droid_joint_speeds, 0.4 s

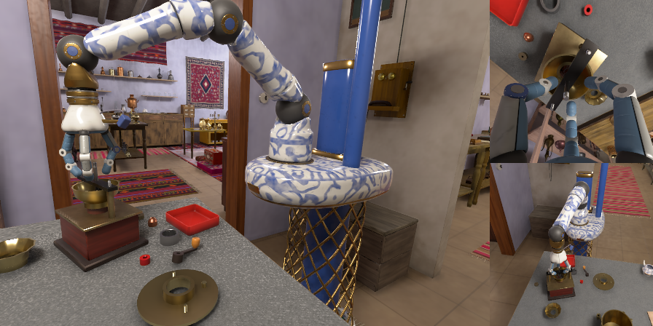R joints -11 49 -25 69 21 67 -38, 633 -27 980, -1 2 -100, 92 38 0, 48, tips 0 -32 146, 27 16 146, -28 16 147. Torso joints 573. Base. Camera 641 644 1140, -52 -83 -22, -85 53 4

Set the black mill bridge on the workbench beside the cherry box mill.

[0.01, 0.05, 0.02, 0.04, 0.01, -0.09, -0.01, 0.66, 0.000, 0.000, 0.000, 0.000, 0.000, 0.000, 0.000, 0.000, 0.000, 0.000, 0.000, 0.000, 0.000]
